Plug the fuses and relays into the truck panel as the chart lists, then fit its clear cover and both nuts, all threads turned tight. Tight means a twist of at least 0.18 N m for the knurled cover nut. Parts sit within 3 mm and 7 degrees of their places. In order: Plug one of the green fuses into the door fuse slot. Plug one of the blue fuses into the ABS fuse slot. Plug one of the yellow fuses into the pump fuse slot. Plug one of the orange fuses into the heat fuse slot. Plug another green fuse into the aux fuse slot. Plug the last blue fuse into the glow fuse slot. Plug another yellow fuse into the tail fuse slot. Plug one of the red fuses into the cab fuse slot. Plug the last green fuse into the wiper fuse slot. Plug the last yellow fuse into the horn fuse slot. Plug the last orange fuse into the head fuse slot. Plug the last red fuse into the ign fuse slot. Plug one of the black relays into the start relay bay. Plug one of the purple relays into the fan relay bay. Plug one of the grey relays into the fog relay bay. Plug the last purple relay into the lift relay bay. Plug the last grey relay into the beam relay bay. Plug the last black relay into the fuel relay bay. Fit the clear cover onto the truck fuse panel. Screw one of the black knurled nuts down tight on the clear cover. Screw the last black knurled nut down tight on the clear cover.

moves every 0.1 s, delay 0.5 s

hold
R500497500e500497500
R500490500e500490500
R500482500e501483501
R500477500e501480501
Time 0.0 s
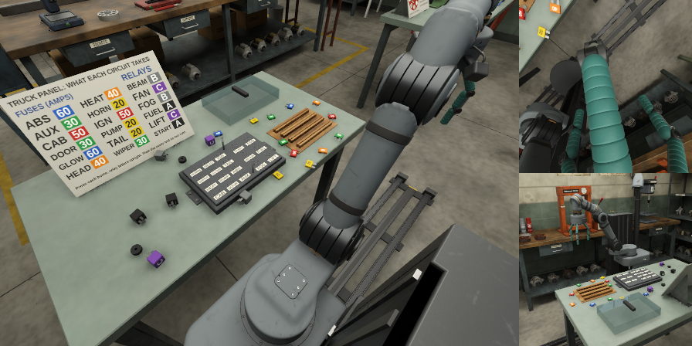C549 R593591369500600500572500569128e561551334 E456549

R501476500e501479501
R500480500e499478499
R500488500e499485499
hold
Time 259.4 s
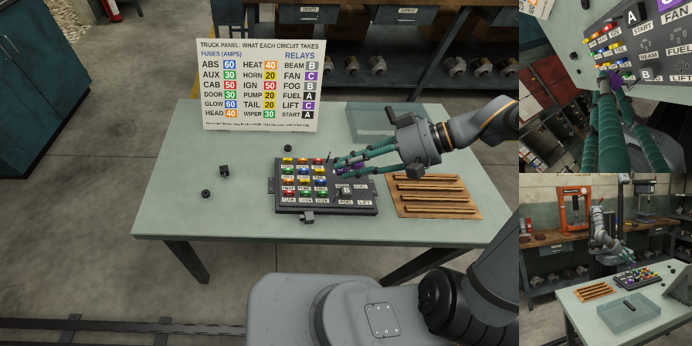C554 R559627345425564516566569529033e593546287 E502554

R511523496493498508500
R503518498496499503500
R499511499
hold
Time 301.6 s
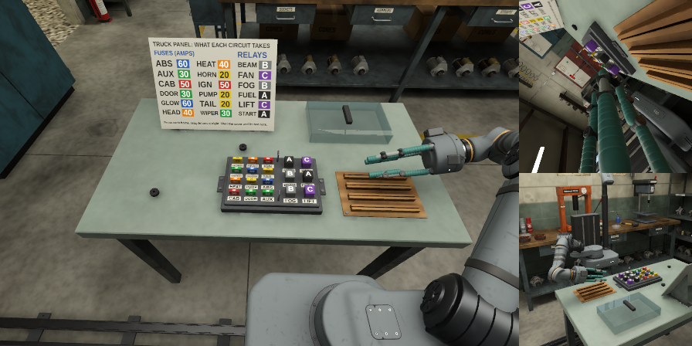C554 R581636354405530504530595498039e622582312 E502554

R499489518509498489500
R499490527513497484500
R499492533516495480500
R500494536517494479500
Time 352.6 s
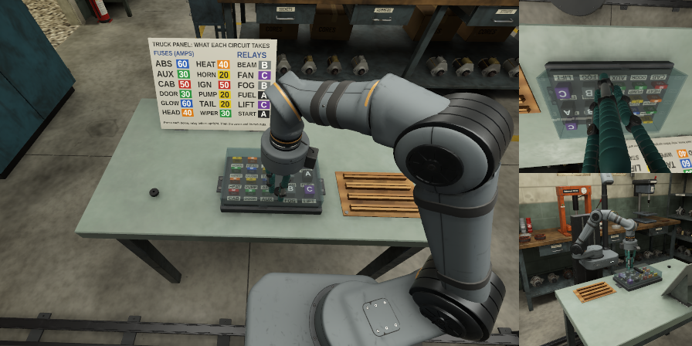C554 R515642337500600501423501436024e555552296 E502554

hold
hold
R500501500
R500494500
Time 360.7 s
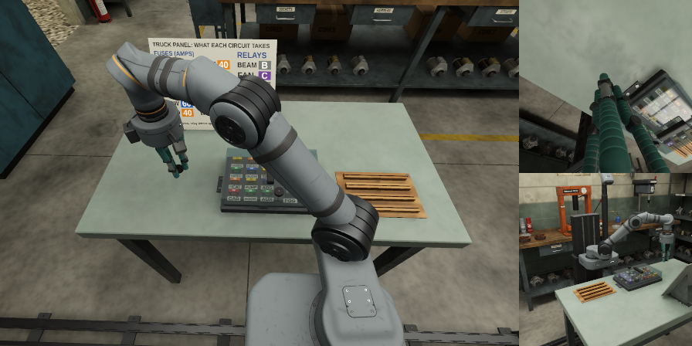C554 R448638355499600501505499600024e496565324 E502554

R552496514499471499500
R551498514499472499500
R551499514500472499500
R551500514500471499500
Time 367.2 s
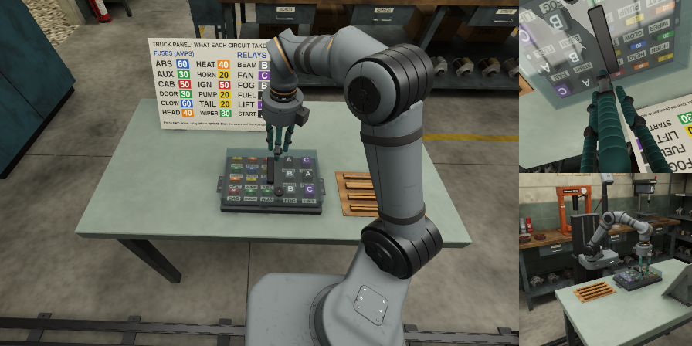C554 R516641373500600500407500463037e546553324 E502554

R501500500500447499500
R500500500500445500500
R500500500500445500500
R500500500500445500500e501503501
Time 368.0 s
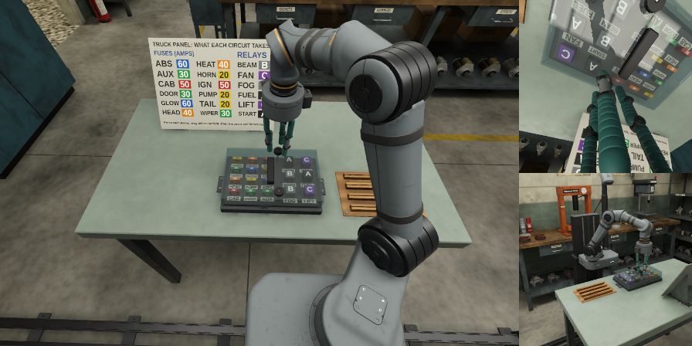C554 R517637373500600500474500404037e546551323 E502554

R501500500500445500500
R501500500500445500500
R500500500499445500500
R500500500499445500500
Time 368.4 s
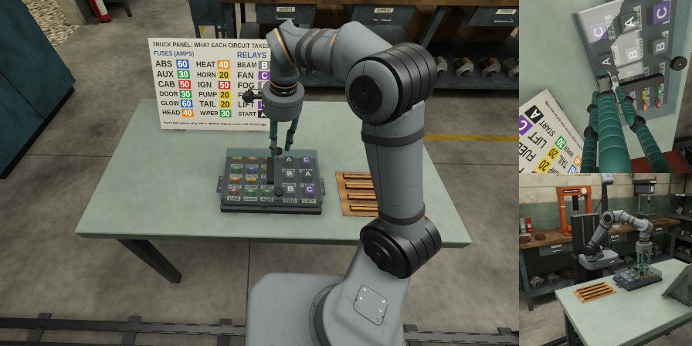C554 R516637373500600500553500415037e546552324 E502554

R500500501500445500500
R500500500500445500500
R500500499500445499500
R500501500500445499500e500503501
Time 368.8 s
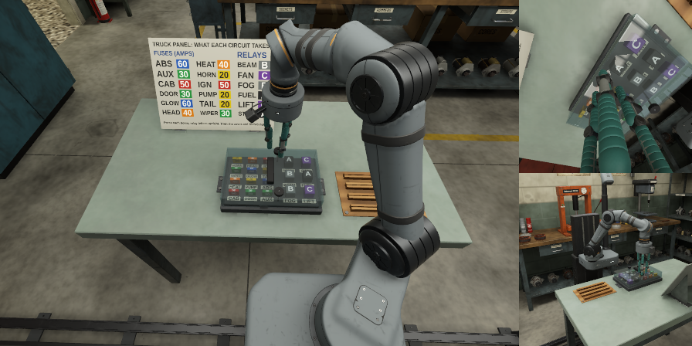C554 R517637373500600501598500482037e546551323 E502554

R500500500500445500500
R500500500499445500500
R500500500499445500500
R499500500500445500500
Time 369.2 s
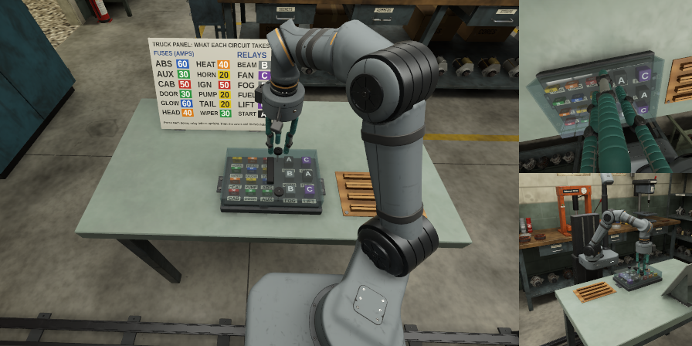C554 R517637373500600500580500560037e546551323 E502554

R500500500500445500500
R501500500500445500500
R500501501500451499500
R500502500500460499500
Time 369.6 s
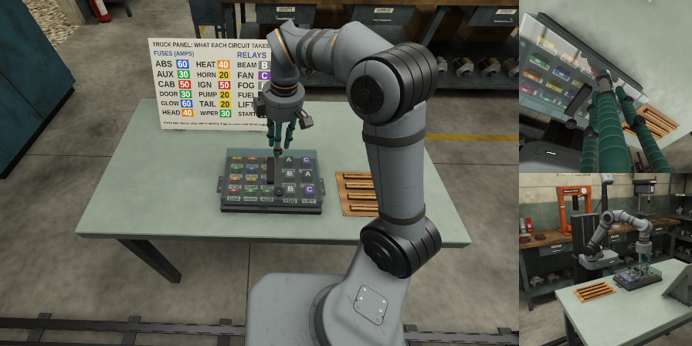C554 R516637373500600500511500599037e546552323 E502554

R500506499500474500500
R500511500500489500500
R500510500500498500484
R500505500
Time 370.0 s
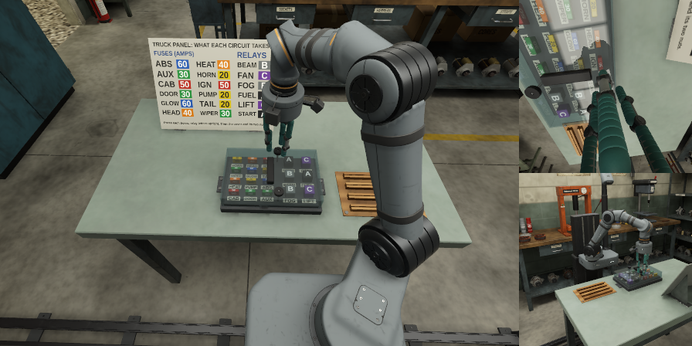C554 R517637373500600500434500575037e546552323 E502554

hold
R500500500500500500500
hold
hold
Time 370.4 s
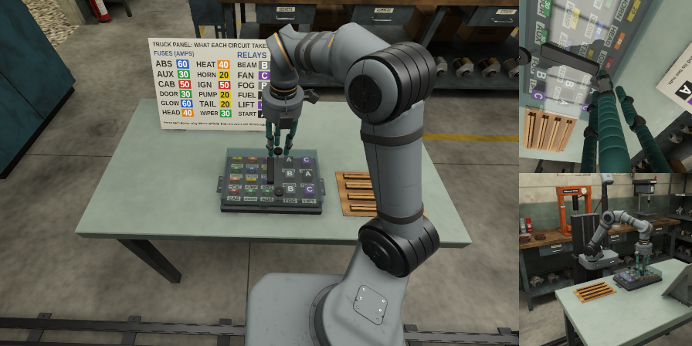C554 R516640373500600500410500543037e546552324 E502554

R499500500500507500490
R499500500500519500490
R499500500500533500490e502503499
R499500500500546500500
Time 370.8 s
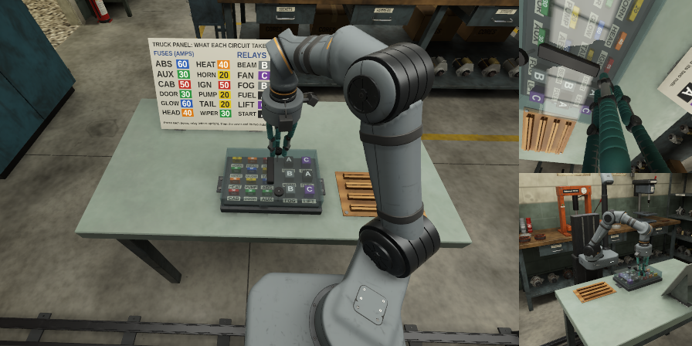C554 R517641373501600500410500543025e545552324 E502554

R499500500501553500500
R499500500501556500500
R499500500500556500500
R499500500501556500500
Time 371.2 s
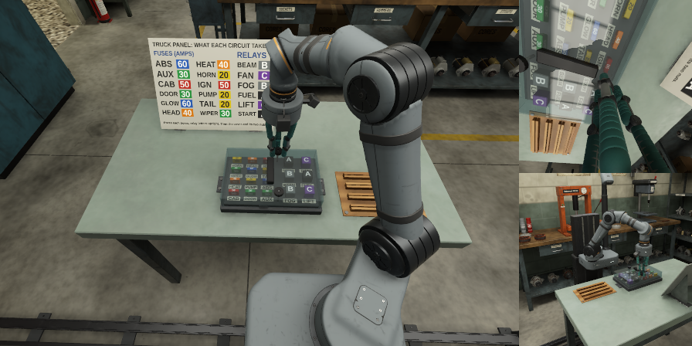C554 R517641373501600500416501554025e545552324 E502554

R499500500501555500500
R499500500501555500500
R499500500501556500500
R499500500501556500500e501503500
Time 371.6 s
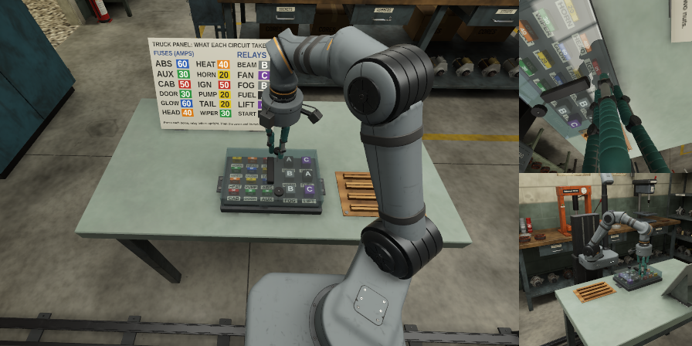C554 R517641373501600500475500597024e546553324 E502554

R499500500501556500500
R500500500501555500500
R499500500501555500500
R499500500501556500500
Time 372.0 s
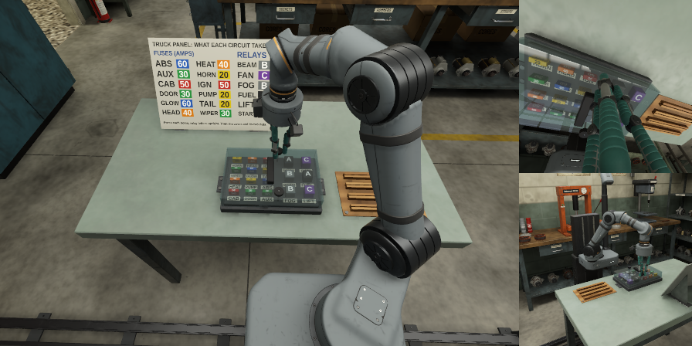C554 R517641373501600500555500584024e546553324 E502554

R499500500501556500500
R499500500501556500500
R499500500501556500500
R499500500501555500500
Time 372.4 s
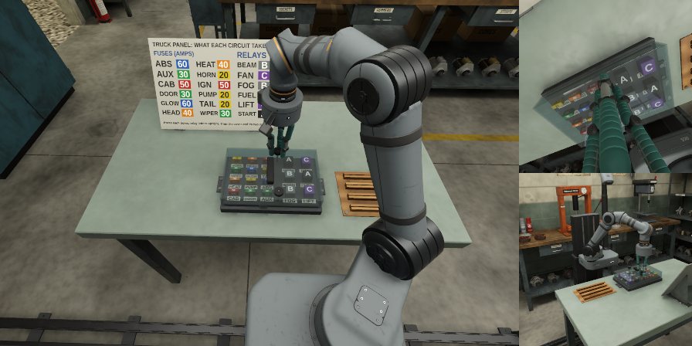C554 R517641373501600500599500516024e546553324 E502554

R499500500501555500500
R499500500501556499500e501503498
R499500500501556499500
R499500500501556500500
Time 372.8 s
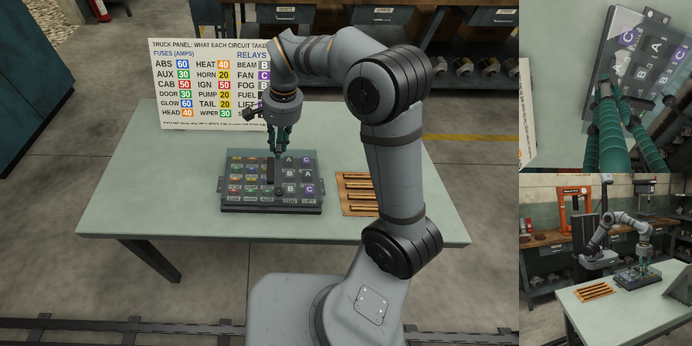C554 R516641373500600499578500437024e546553324 E502554

R499500500500556500500
R499500500500555500500
R499500500501550500500
R499500500501540500500
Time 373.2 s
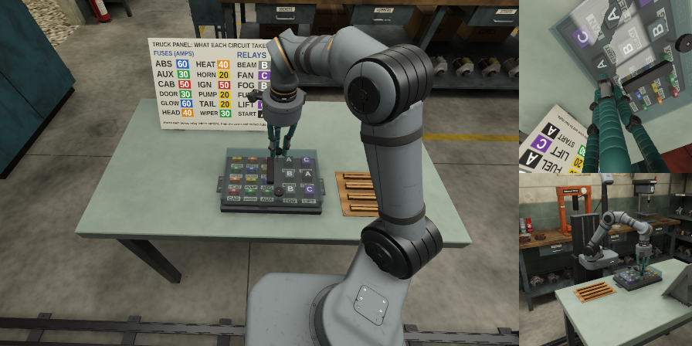C554 R517641373500600500506500400024e546553324 E502554

R499500500500526500500
R499500500500512500500
hold
hold
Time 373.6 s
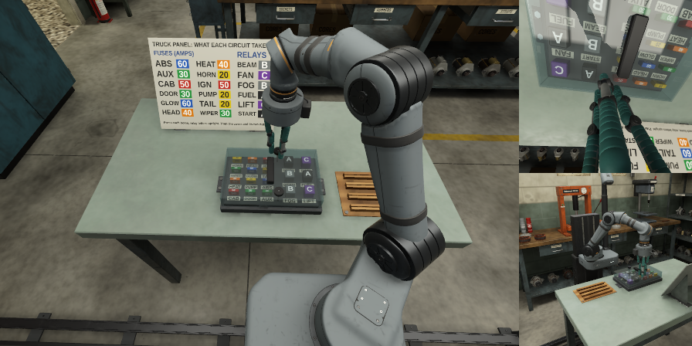C554 R517641373500600500430500428024e546553324 E502554

R499500500501499500513
hold
hold
hold
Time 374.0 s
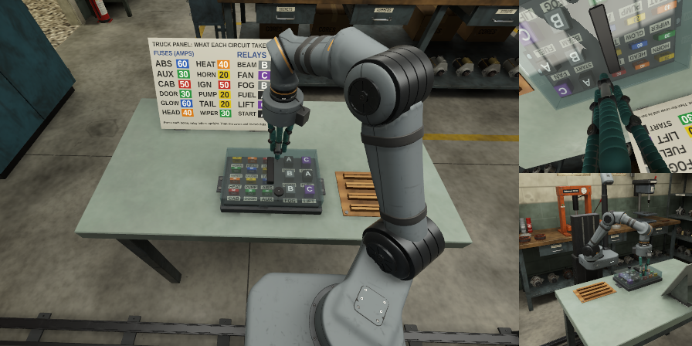C554 R517641373500600500407500463024e546553324 E502554

R501499500
R501494500500497500500
R500489500500492500500
R500490500499483500500
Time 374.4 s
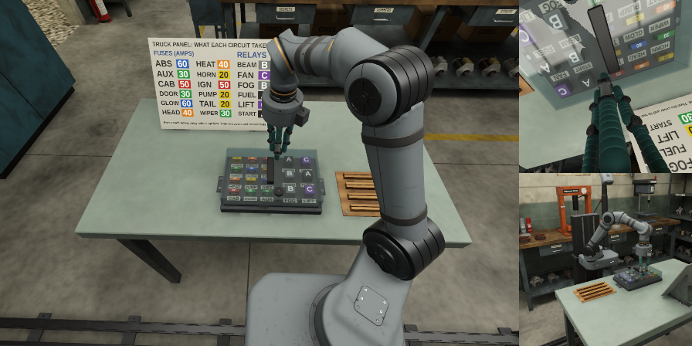C554 R516641373500600500407500463030e546553324 E502554

R500495500499473499500
R500498501500461499500
R500499500500451500500
R500500499500446500500
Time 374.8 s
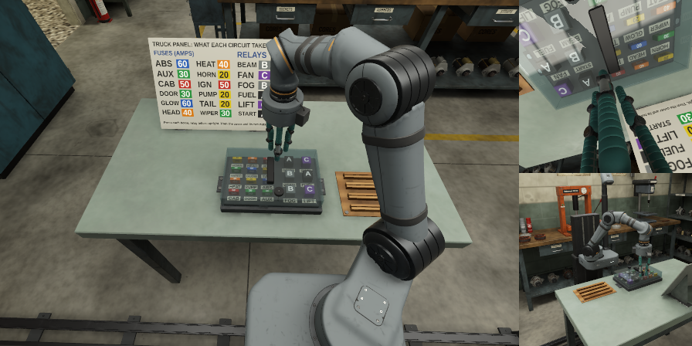C554 R517640373500600501408500461037e546553324 E502554

R500500500500444500500
R500500500500444500500
R500500500499445500500
R500500500499446500500e501503501
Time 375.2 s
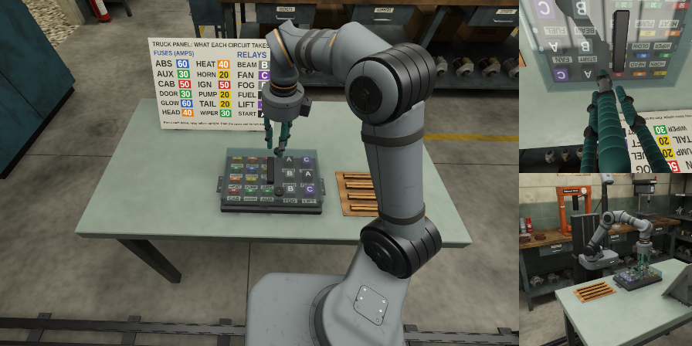C554 R517637373501600500430500429037e546552323 E502554

R500500501500445500500
R501500500500445500500
R500500500500445500500
R499501500500445500500
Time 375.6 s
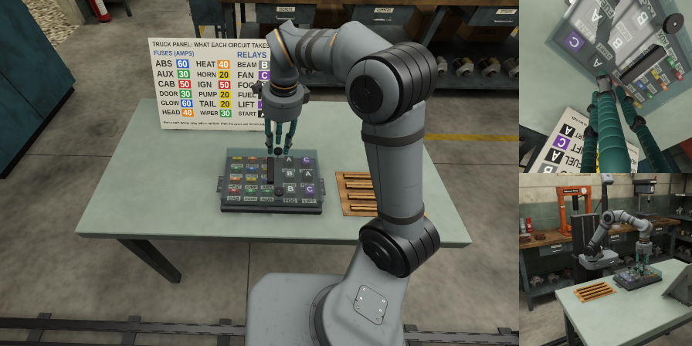C554 R516637372500600500505500400037e546552323 E502554

R500500500500445500500
R500500500500445500500
R500500500499445500500
R500500500499445499500
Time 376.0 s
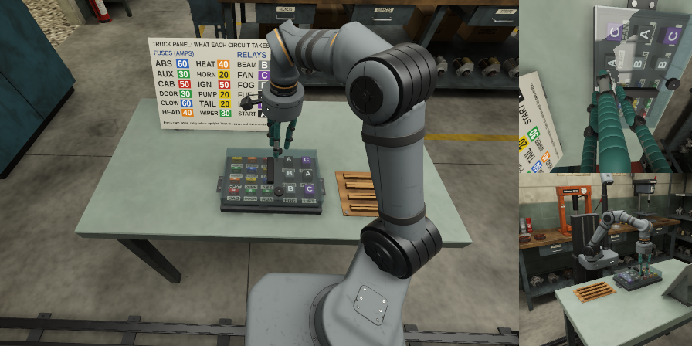C554 R517637373500600500576500435037e546552323 E502554

R500500500500445499500
R500500500500445500500
R500500500500445500500
R500500500500445500500
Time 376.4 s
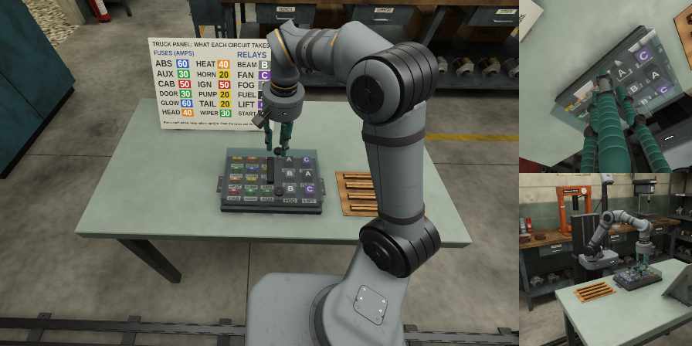C554 R516637373500600501599500513037e546552323 E502554

R500500500499445500500e501503502
R500500500499445499500
R500500500500445499500
R499500500500445500500
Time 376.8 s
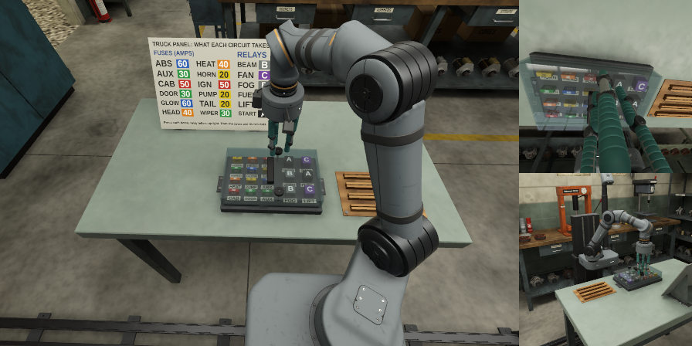C554 R516637373500600500558500581037e546551323 E502554

R500500500500447500500
R501502500500455500500
R501504500500466500500
R500508500500482500500
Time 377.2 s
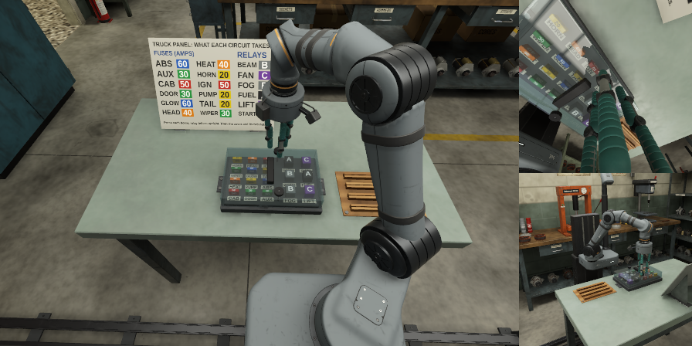C554 R517637373500600500480500598037e546552324 E502554

R500511500500494500484
R500509500
hold
hold
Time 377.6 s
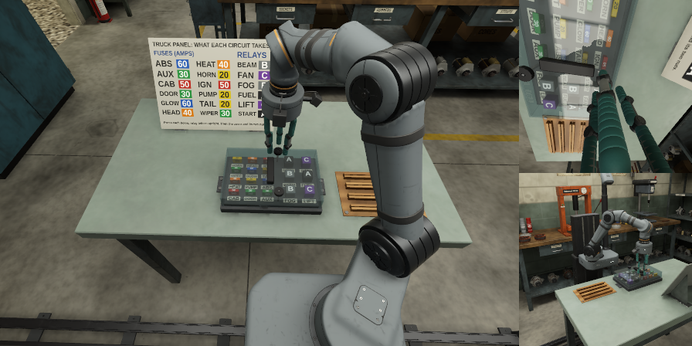C554 R516638373500600500418500557037e546552323 E502554

hold
hold
R499499500500502500490
R499499500500513500490
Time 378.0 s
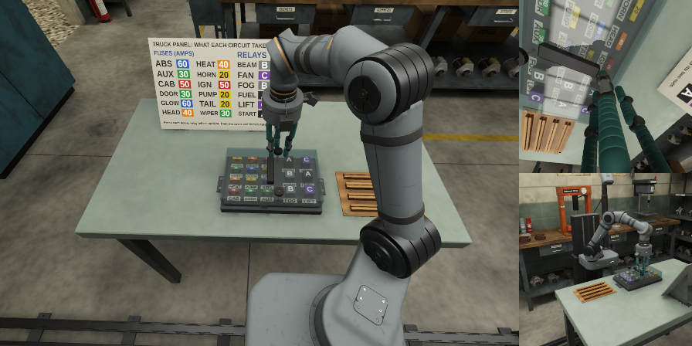C554 R517641373500600500409500542032e546552324 E502554

R499499500500526500490
R499499500500540500500
R499499500500550500500e502504500
R499499500501555500500
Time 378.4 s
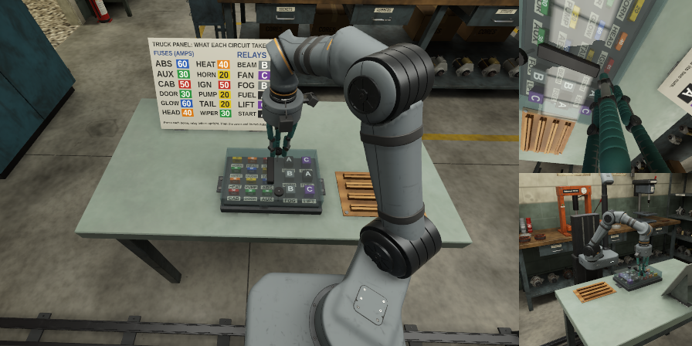C554 R517642373500600500409500542025e546553324 E502554

R499499500501556500500
R499499500501556500500
R499499500501556500500
R499499500501556500500
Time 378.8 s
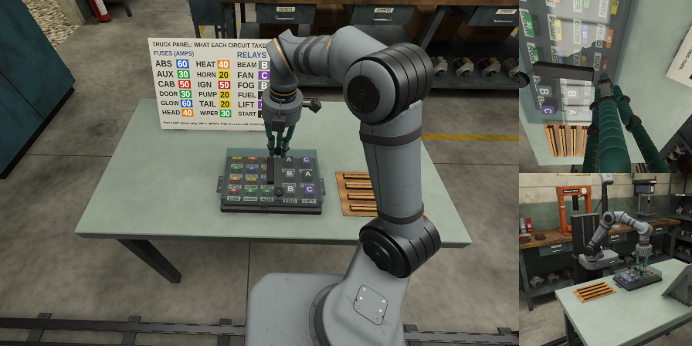C554 R517642372501600500430500571024e545552324 E502554

R499499500501556500500
R499499500501555500500
R499499500501555500500
R499499500501556500500
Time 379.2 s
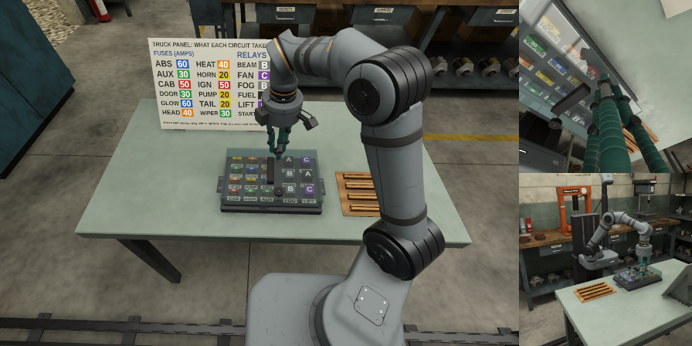C554 R517642372500600500505500600024e546553324 E502554

R499499500501556499500
R499499500501555499500
R499499500501555500500e502504499
R499499500501556500500
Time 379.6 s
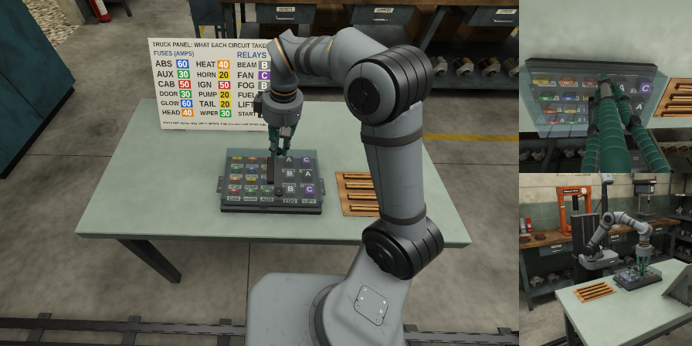C554 R517642372500600499578500563024e546553324 E502554

R499499500501556500500
R499499500501556500500
R499499500501555500500
R499499500501555500500
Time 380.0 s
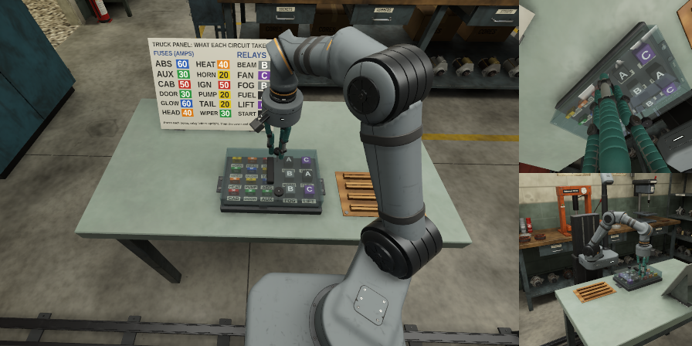C554 R517642373500600500599500485024e546553324 E502554

R499500500501556499500
R499500500500556499500
R499500500500555500500
R499500500500555500500
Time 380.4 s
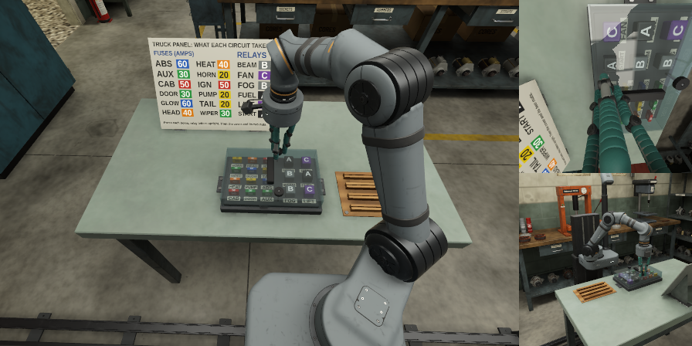C554 R517642373500600500555500416024e546554324 E502554

R499500500500554500500
R499500500500546500500
R499500500500534500500
R499499500501519500500
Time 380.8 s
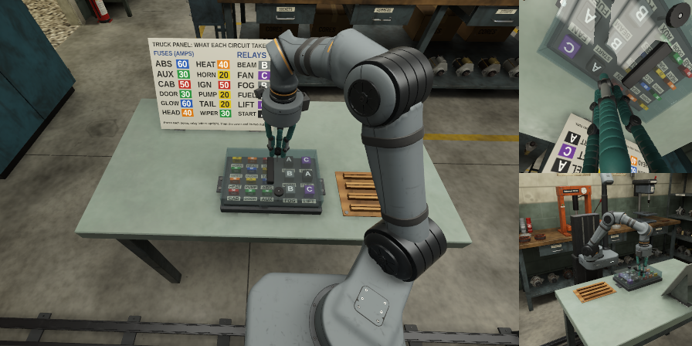C554 R517642373500600500475500403024e546554324 E502554

hold
hold
hold
R499499500500499500513
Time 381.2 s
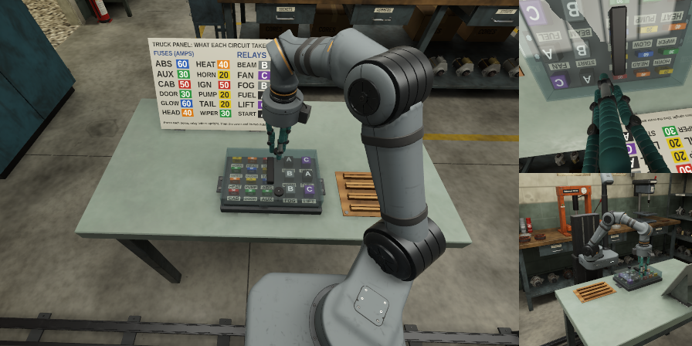C554 R517642373500600500415500448024e546554324 E502554

hold
hold
hold
R501501500
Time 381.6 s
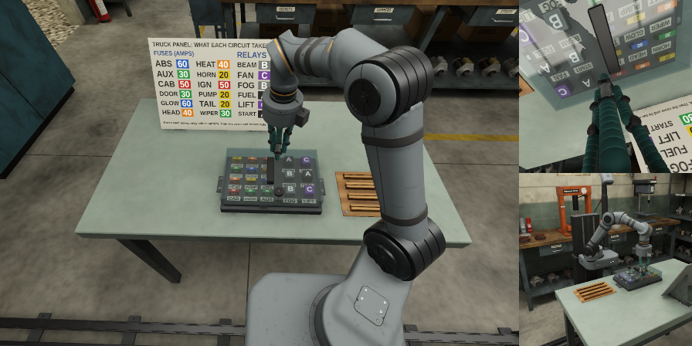C554 R517642373500600500407500463024e546553324 E502554

hold
R500497500500499500500
R500491500500496500500
R500489500500488500500
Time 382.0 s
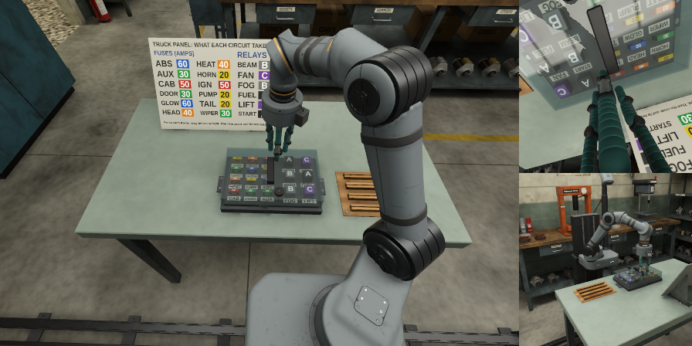C554 R516641373500600500407500462038e546553324 E502554

R500492500500478500500
R500496500500466500500e501502500
R500499500500455500500e501502500
R501500500500448500500
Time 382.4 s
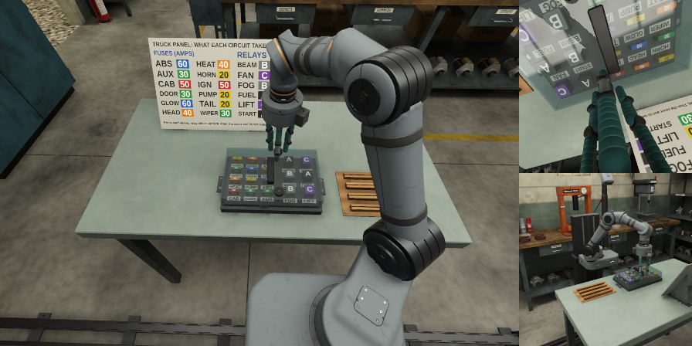C554 R516641373500600500408500462037e546553324 E502554

R500500500500445500500
R500500500500444499500
R500500500500445499500
R500500500500445500500
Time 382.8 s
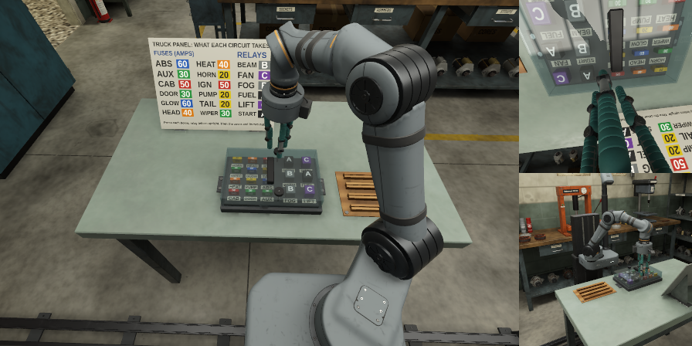C554 R516638373500600500424500435037e547553323 E502554

R500500500499445500500
R500500500499445500500
R500500501500445500500
R500500500500445500500
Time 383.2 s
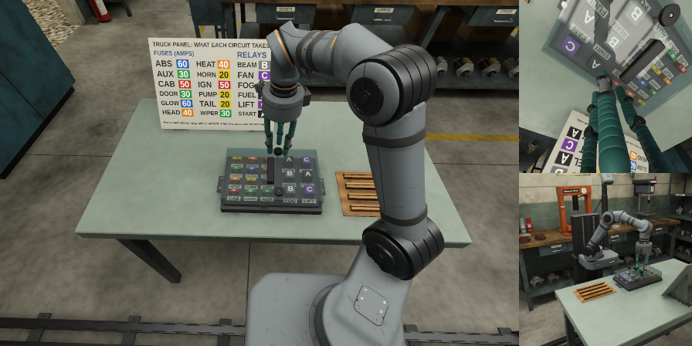C554 R517638373500600500494500400037e546553323 E502554

R500500499500445500500e501502500
R500500500500445500500
R500500500500444500500
R500500500499445500500
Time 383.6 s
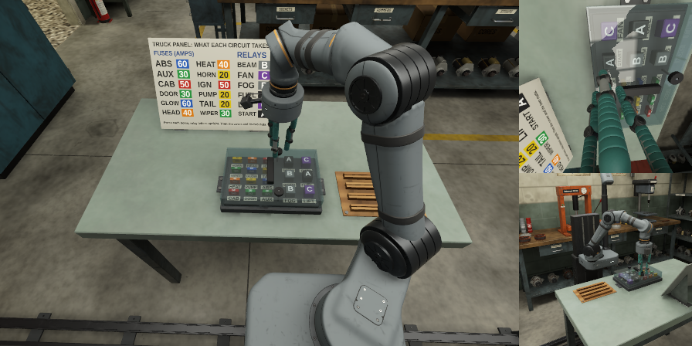C554 R516638373500600500569500428037e546552324 E502554

R500500500499445499500
R500500501500445500500
R500500500500445500500
R500500500500445500500
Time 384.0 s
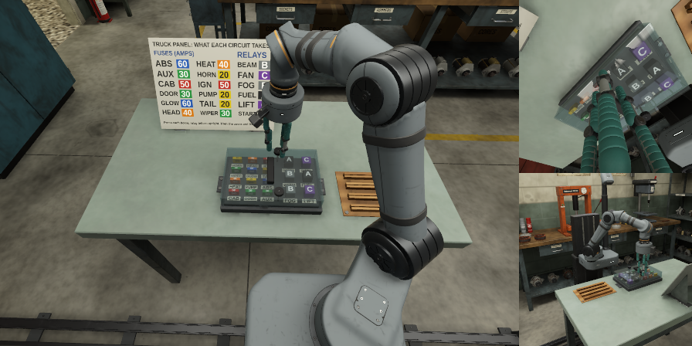C554 R517638373500600501600500502037e546552323 E502554

R500500500500445499500
R500500500500445499500
R500500500499445500500
R500500500499445500500e501503501
